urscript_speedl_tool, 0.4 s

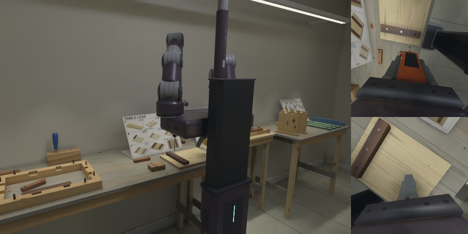R 164 510 1565, -40 91 8, 21 0 98, 0. L 4 339 1390, 0 100 0, 55 1 -84, 46. Base. Camera 1414, 0 20 98, 100 -2 0

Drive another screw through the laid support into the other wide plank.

speedl(in_tool([-0.001, 0.000, 0.000, 0.00, 0.00, 0.00]), a=5) # right
rq_move(254) # right
speedl(in_tool([0.108, 0.037, 0.040, 0.00, 0.00, 0.00]), a=5) # left
rq_move(156) # left
set_base([0.000, 0.000, 0.000])
